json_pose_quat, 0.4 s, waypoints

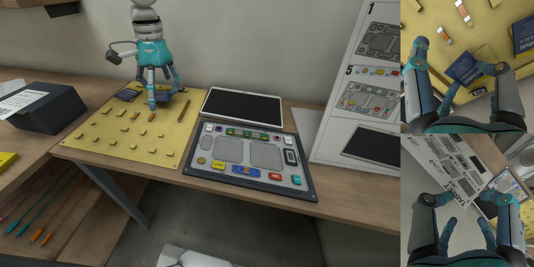R 441 -181 382, 10 -26 -96, 1 97 -26, 60, tips 0 -37 123, 36 0 123, 0 36 123, -36 0 123. L 498 207 44, 0 0 -100, -16 99 0, 43, tips 0 28 123, 80 0 119, 0 -29 123, -80 0 119. Base. Head 13 46. Camera 156 18 259, 68 16 -72, 22 -97 0
{"right": {"position": [0.441, -0.181, 0.382], "rotation": [0.052, 0.001, 0.990, -0.130], "gripper": 0.060, "thumb": [0.000, -0.037, 0.123], "index": [0.036, 0.000, 0.123], "middle": [0.000, 0.036, 0.123], "ring": [-0.036, 0.000, 0.123]}, "left": {"position": [0.498, 0.207, 0.044], "rotation": [0.000, -0.080, 0.997, -0.002], "gripper": 0.043, "thumb": [0.000, 0.028, 0.123], "index": [0.080, 0.000, 0.119], "middle": [0.000, -0.029, 0.123], "ring": [-0.080, 0.000, 0.119]}, "base": [0.000, 0.000, 0.000], "head": [0.227, 0.797]}

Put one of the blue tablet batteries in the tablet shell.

{"right": {"position": [0.441, -0.182, 0.382], "thumb": [0.000, -0.036, 0.123], "index": [0.037, 0.000, 0.123], "middle": [0.000, 0.037, 0.123], "ring": [-0.037, 0.000, 0.123]}, "left": {"position": [0.458, 0.123, 0.045], "rotation": [-0.001, -0.054, 0.999, -0.001], "gripper": 0.029, "thumb": [0.000, 0.023, 0.122], "index": [0.079, 0.000, 0.120], "middle": [0.000, -0.020, 0.120], "ring": [-0.079, 0.000, 0.120]}, "head": [0.224, 0.795]}
